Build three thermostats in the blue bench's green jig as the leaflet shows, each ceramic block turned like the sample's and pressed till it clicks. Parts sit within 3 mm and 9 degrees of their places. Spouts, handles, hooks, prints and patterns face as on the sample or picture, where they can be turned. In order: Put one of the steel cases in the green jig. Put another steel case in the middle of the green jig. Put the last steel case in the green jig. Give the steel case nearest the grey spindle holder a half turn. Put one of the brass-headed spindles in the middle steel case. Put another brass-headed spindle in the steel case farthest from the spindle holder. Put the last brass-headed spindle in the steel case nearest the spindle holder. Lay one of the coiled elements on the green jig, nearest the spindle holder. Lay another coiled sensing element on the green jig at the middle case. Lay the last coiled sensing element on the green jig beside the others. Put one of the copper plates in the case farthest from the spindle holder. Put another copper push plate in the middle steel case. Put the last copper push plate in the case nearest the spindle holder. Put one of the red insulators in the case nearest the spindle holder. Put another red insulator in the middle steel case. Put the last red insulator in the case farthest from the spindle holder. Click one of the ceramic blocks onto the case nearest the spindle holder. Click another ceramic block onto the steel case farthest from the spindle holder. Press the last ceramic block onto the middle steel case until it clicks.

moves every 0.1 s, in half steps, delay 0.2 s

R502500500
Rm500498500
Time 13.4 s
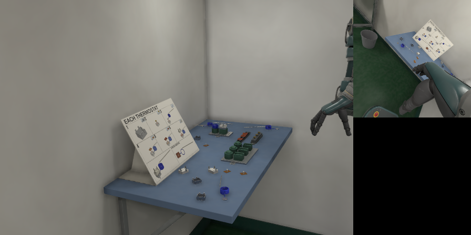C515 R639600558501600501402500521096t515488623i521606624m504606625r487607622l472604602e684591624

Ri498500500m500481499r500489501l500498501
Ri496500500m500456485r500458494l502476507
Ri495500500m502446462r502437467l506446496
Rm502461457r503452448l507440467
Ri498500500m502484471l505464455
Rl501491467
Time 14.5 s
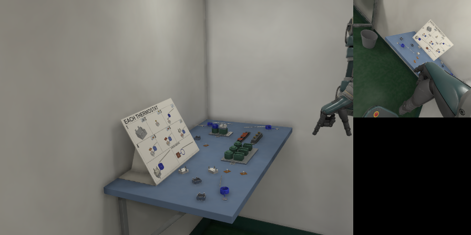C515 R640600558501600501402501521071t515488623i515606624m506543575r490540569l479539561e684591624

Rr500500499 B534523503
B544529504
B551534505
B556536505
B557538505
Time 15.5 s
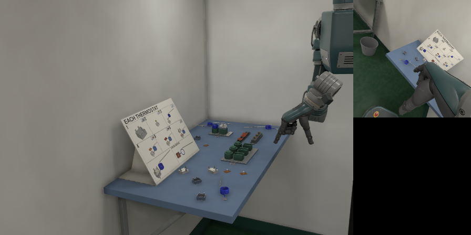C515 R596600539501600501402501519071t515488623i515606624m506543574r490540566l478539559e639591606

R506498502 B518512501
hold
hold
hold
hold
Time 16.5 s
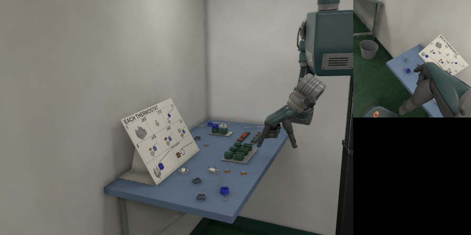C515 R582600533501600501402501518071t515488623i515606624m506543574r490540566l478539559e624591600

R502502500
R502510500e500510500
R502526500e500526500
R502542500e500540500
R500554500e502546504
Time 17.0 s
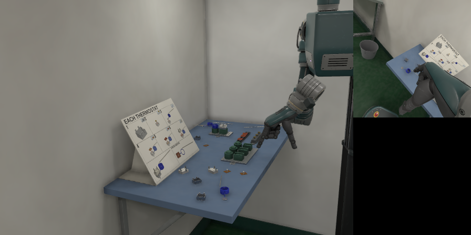C515 R582602533501600501402501518071t515488623i515606624m506543574r490540566l478539559e624593601

R500554500e504546504
R500550500e502546502
R502544500e500546500
R502544500e498546500
R502544500e500546500
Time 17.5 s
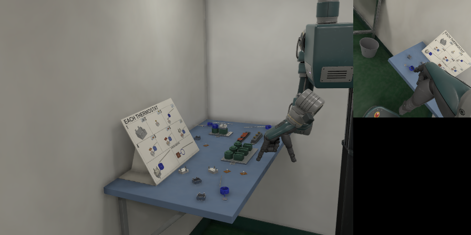C515 R582614533501600501402501518071t515488623i515606624m506543574r490540566l478539559e625602601

R500546498e500546500
R500542498e500544498
R500530500e496542494
R502514500e496526496
R502504500
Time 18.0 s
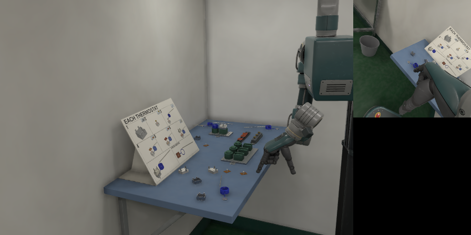C515 R582625533501600501402501518071t515488623i515606624m506543574r490540566l478539559e625614601

hold
hold
hold
R482496502502490500500t500502501i500498501
R460492505504476500500t500507502i500493502e448492523
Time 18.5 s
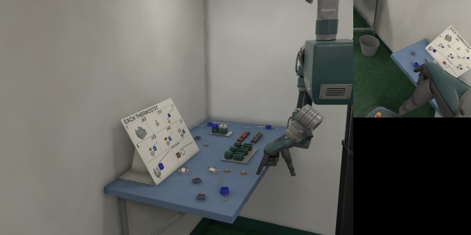C515 R582626533501600501402501518071t515488623i515606624m506543574r490540566l478539559e624617600

R430492509506460500500t500512501i500488501e399480548
R408494514508450500500t500513500i500489500e363460573
R390498518510438502500t500509500i500492499e346436593
R380502518512432504500i500491499e366426597
R376506520512428504500i499488500e402430588
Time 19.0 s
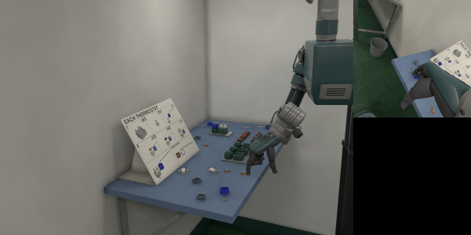C515 R567625535500600506401500489051t515500624i515591625m506543574r490540566l478539559e607613609

R378508518510428506500t500502498i500488500e429438575
R378512518508428508500t500508499i500494500e443440567
R378520518506428508500t500510500i500497500e449440557
R378528520506430510500t500506500i500499500
R382536520504432510500t501506500i501491499m500500499r500500499l501500499
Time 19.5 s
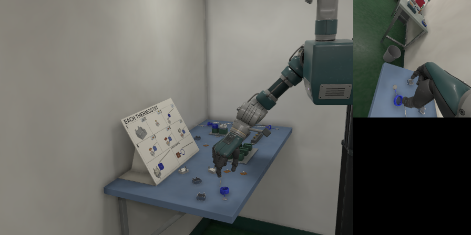C515 R533628540488598513429501429034t515511624i515577625m506543574r490540566l478539559e580593631

R396544518504440510500t500501500i500499500m500500501l501500500
R412550514502450510500i500501500m500500501
R440550509500466508500t499503500i499504501
R464546507500480506500t500503500
R486534502500490504500i500501500
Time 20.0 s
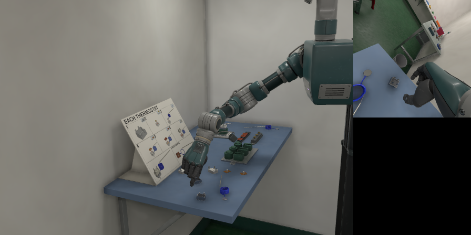C515 R510638544477597509468501405029t515514624i515575625m506543575r490540566l479539559e572584633

R498522500t500501500
R502510498
R502504500500500500500
hold
hold
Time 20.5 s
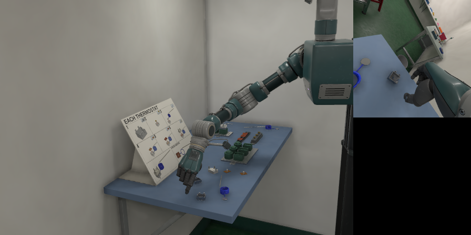C515 R506644545475597507474500403027t515517624i515576625m506543575r490540566l479539559e572584631

R502500498
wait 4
R504500498
hold
hold
hold
R502498498e506508496
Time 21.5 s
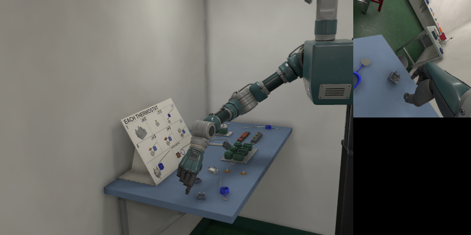C515 R507644545475597507474500403027t515517624i515576625m506543575r490540566l479539559e572584631

Re518526488
Re528540479
R502500500e534546473
Re535544469
R500500500e535542463
Re533538461
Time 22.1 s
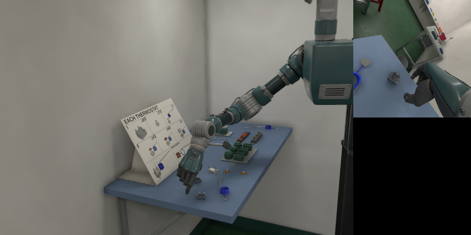C515 R507644545475597507474500403027t515517624i515576625m506543575r490540566l479539559e577591628

Re529532461
hold
hold
hold
R512490494498500490500e490490500
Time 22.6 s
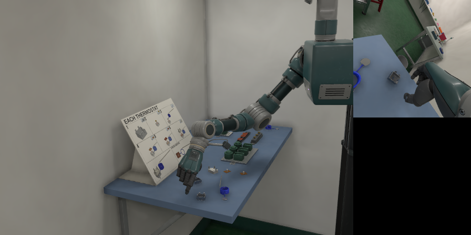C515 R507644544476597506474500403027t515517624i515576625m506543575r490540566l479539559e585600619

R526482486496500478500e480480504
R534482479493500470500e474474504
R534492479491500470500e476476502
R526498486494500476500e482480502
R516500490496502486500e486486502
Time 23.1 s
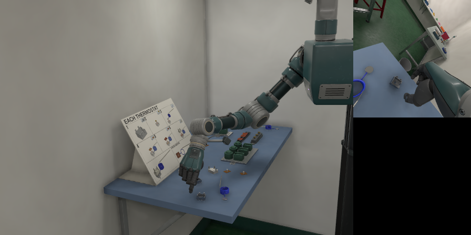C515 R511642542487599504474500403027t515517624i515576625m506543575r490540566l479539559e582597620

Re490490504
R504500498500500498500
R502500500500500498500
hold
hold
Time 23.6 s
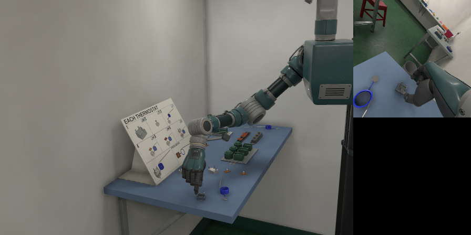C515 R515642540499600501474500404027t515517624i515576625m506543575r490540566l479539559e579593621

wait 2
R506512502500498500500e494494510
R512526504e492492516
R512532506500498500500e498496514
R510528504
R506522502
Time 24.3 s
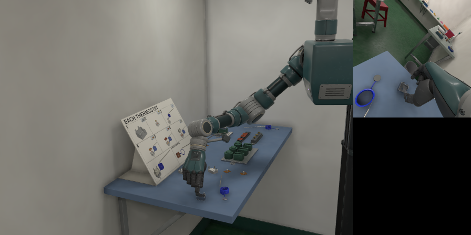C515 R516645541500600501474501403027t515517624i515576625m506543575r490540566l479539559e578592623

R504516500
R502508498
hold
hold
R502500500
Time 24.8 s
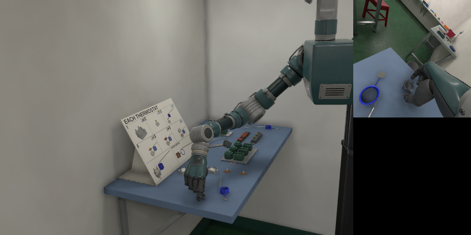C515 R517649541500600500475500403027t515517624i515576625m506543575r490540566l479539559e579594623

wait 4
R502502498
R502506498
R502508498
R502506500
R502506498
R502508500e492492502
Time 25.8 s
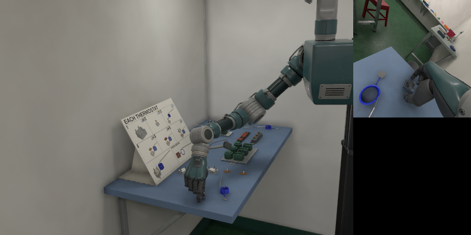C515 R517651541499600500475500403027t515517624i515576625m506543575r490540566l479539559e579594623

R502500500e500500498
hold
hold
hold
hold
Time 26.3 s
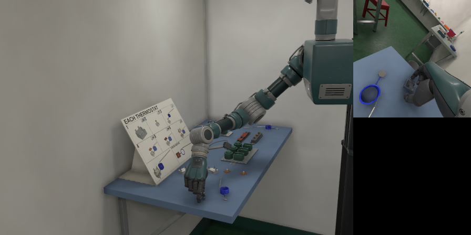C515 R517651541500600501475500403027t515517624i515576625m506543575r490540566l479539559e579594622

hold
R502498498t501503500i500498500
R504498498t501505500i500495500
Rt500505500
R502498498t500504500i500495500
Rt500504500i500495500
Rt500504500i500495500
Rt500504500i500495500
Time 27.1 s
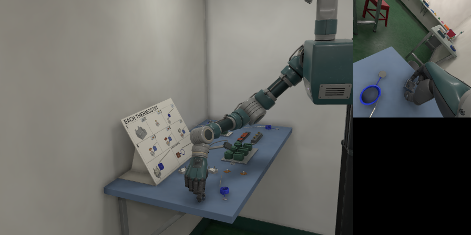C515 R517651541500600501475500403020t515522624i515571625m506543575r490540566l479539559e579594623

Rt500504500i500495500
Rt500505500i500495500
R502498500t500502500i500497500
R502494500500498500500t500505498i500495498m500500499
R504486502500500500500t500510497i501489497m500500497r500500498l500500498
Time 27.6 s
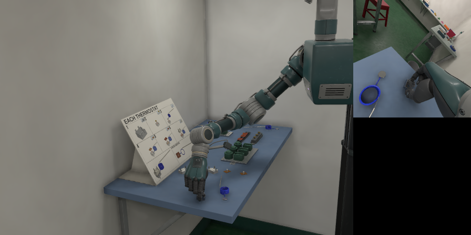C515 R517651541499600500475500403011t515528625i515565626m506543575r490540566l479539559e579594622

R510472516498512500500t501515496i502486496r500500497
R521462534498528500500t501514496i502487496m500500497r500500497l500500497
R535462561500550498500t501515496i502486496m500500497r500500497
R547466579500566498500m500500497r500500497l501501498
R554474593500576498500m500500497r500500497l501501498
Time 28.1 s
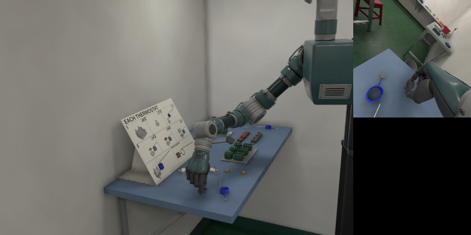C515 R519645545499600500463499407009t515529624i515563625m506544571r490540563l479539556e581595628

R554478597500582500500
R554482599500584500500m500500497r500501497l500500498
R554486599500584500500
R554490599500584498500m500500497l500500498
R554492599500584498500
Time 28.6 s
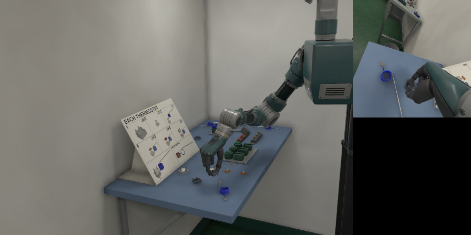C515 R532639570499600499413499451009t515529624i515563626m506544567r491540558l479540553e601605646

R552492599502586498500m500501498r499501499l500501499
R552494599502586498500
R552496599502584498500e564518497
R554498601502584500500m500501499r500501499l500501499e558514497
R552498601502584500500e552512491
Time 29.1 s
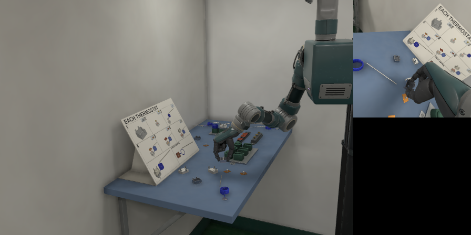C515 R545636595500600499402500522010t515529624i515563626m506545564r490542557l478541552e622612649

R552498601500586498500e548512485
R552498599500586498500e542510483
R552500599500584498500e543514467
R552500599502584498500e551522431
R552500601500584498500e552528385
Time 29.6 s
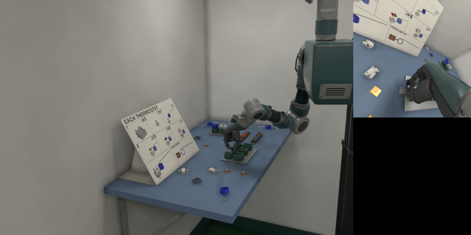C515 R559635623499600499448500585010t515529624i515563626m506546563r490542556l478542551e638616646

R554502601500586498500e535526361
R556506601502586498500e510516368
R552506593502578498500e484506392
R546508583500570498500e468500419
R535508565500554498500e465498445
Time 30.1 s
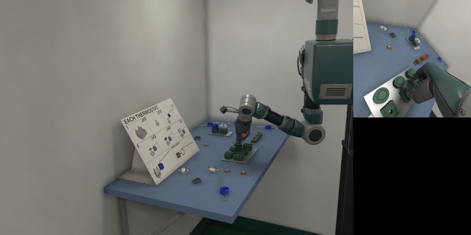C515 R572635648499600500517500599010t515529624i515563626m506546563r490542556l478542551e644621618

R527510546500540498500e469498467
R516512524500524498500
R508512508
R502508500500504500500
hold
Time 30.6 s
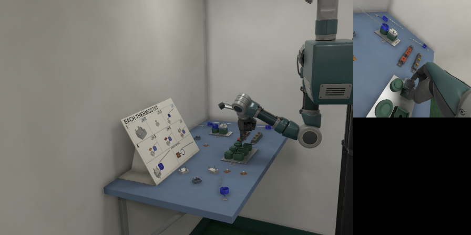C515 R578638659500600500546501589010t515529624i515563626m506546563r490542556l478542551e639620610

hold
hold
hold
R502500498
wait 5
R500498498
hold
hold
hold
hold
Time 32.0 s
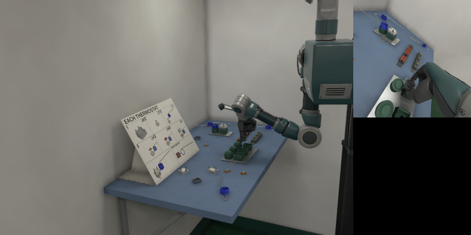C515 R577638659500600499547501589010t515529624i515563626m506546563r490542556l478542551e638620610

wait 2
R508498492502500498500
R516500486500502496500
R520506484500502496500
R518514486500502496500
R512518490
R508518492e514500504
R504516496e512502512
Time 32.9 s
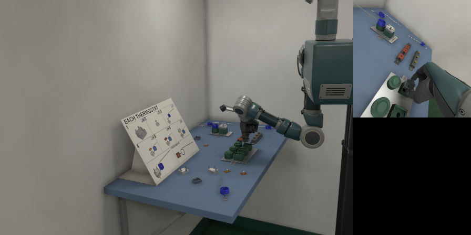C515 R581639657502600500547499588010t515529624i515563626m506546563r490542556l478542551e641620608

R504512498e510502514
R502508498e504500510
R502506498e502500508
Re500500504
R500502498
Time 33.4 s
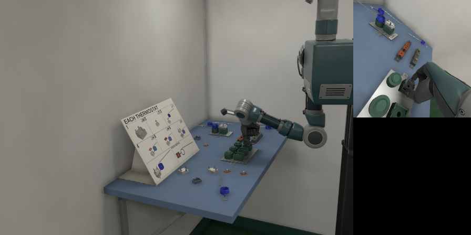C515 R582643656503600500548499588010t515529624i515563626m506546563r490542556l478542551e644620610

hold
hold
R500500498t501507499i501493498
Rt501500500i500499500
Rt500499500i500501500
R500498498t500499500i500501500
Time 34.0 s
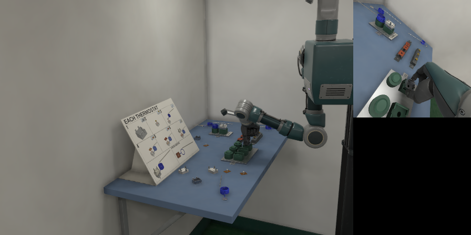C515 R582643656503600500548499588011t515528624i515564626m506546563r490542556l478542551e644620610

R502490498t500498500i500502500e492498490
R498482500500498500500t500497500i500503500e488498490
R480474514500484500500t500492500i500509500m500498503r500500503l500498503e486500522
R459470535502466500500t500491500i500510500m500499503r500499504l500499503e485502560
R433472559502444500500t500494500m500498507r500497504l501498506e484502586
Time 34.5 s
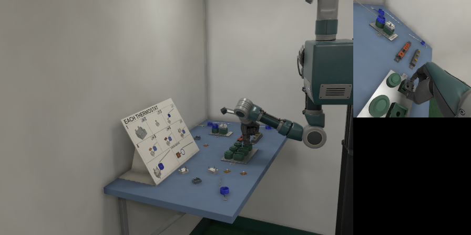C515 R581641656503600500547499588017t515525624i515567626m506545563r490542556l478542551e643620609

R413478576500428500500m500499507r500499505l500500503e482498598
R404484584500418500500m500500506r500500504l500500503e482490608
R400488588502414502500m500501504r500501503l500500502e488480622
R398494588502414502500r500500502e490472624
R398496588500414502500r500500502
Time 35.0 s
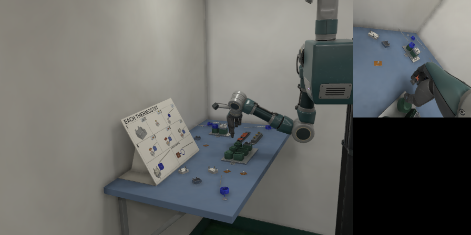C515 R559636676503600501486500599028t515517624i515576626m506544573r490541564l478540558e638619635

R398500588500414502500l501500501
R400504588500414502500r500500501
R408508584500420502500l500499501
R419510576500430502500l500499501
R437514557500446502500
